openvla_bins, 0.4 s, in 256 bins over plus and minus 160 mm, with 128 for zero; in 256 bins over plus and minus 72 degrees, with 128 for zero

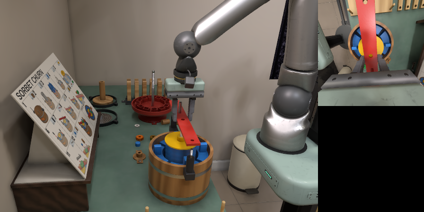R 73 34 839, -3 91 41, -99 3 -13, 38. Base. Camera 632, 3 -91 -41

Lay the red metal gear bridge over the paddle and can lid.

128 141 134 128 128 128 0 128 128 128
